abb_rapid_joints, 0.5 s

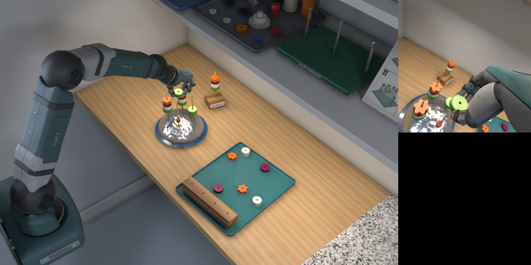R joints -17 24 100 15 23, 645 206 237, 2 25 -97, 100 -2 2, 27, tips 15 24 124, 21 67 126, 4 66 125. Torso joints 676. Camera -37 -920 1316, 40 59 -70, 82 -57 -1
MoveAbsJ [-16.9,24.4,100.1,15.2,22.6], vmax, fine, tool0;
g_MoveTo 27.0;
Set_thumb [15.0,24.5,124.3];
Set_index [21.3,67.5,125.6];
Set_middle [3.9,65.5,125.2];
Set_torso [676.1];

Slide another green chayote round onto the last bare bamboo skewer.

MoveAbsJ [-17.4,25.5,101.5,12.7,22.9], vmax, fine, tool0;
g_MoveTo 11.9;
Set_thumb [15.7,29.8,123.2];
Set_index [21.1,63.3,124.6];
Set_middle [4.0,63.7,124.2];
